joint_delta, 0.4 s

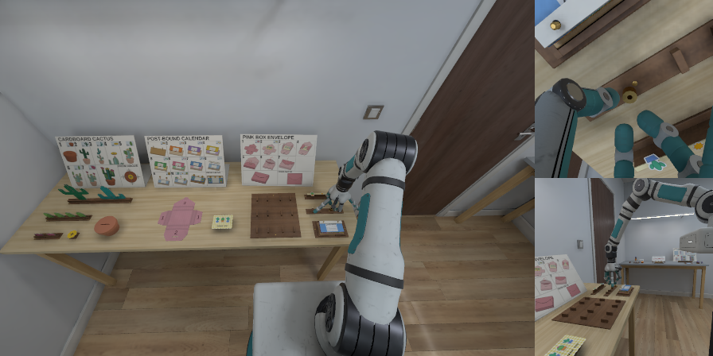R joints 19 57 90 0 32 -21, 599 -181 44, 0 0 -100, 100 5 0, 25, tips 0 -20 146, 112 -36 130, 13 16 147, -12 17 147, -111 -36 131. Torso joints 797. Base. Camera 21 184 936, 66 -2 -75, -3 -100 0

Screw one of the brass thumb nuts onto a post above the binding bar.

R494539478500484506500t500500500i500500500m500500500r500500500l498499498 B500500500
